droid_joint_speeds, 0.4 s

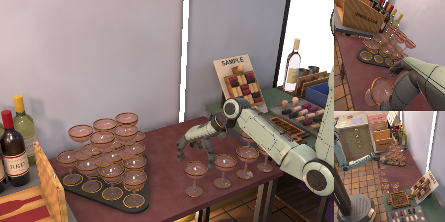R joints -6 -5 111 16 -73 -27, 508 120 881, 0 0 -100, 84 54 0, 94, tips 19 -1 149, 31 113 150, 8 113 150, -13 48 80. Torso joints 748. Base. Camera -396 780 1638, 77 -46 -45, -50 -86 2

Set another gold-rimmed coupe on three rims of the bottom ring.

[0.00, -0.01, -0.05, 0.00, 0.06, -0.02, 0.18, 0.000, 0.000, 0.000, 0.000, 0.000, 0.000, 0.000, 0.000, 0.000, 0.000, 0.000, 0.000, 0.000, 0.000, 0.000, 0.000]
